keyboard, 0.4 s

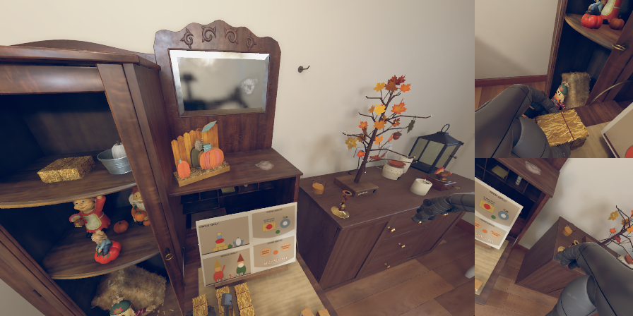R 417 281 203, 0 100 0, -7 0 100, 96, tips 15 -12 123, 21 106 124, 4 106 125, -13 107 122, -28 104 102. L -128 719 251, -17 71 69, 97 0 25, 46, tips 16 -17 124, 21 -78 125, 4 -77 125, -13 -76 122, -28 -76 109. Base. Camera 768, 0 44 90, 100 0 0

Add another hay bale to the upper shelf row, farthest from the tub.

L> r27 x15 thumb 0 -1 0
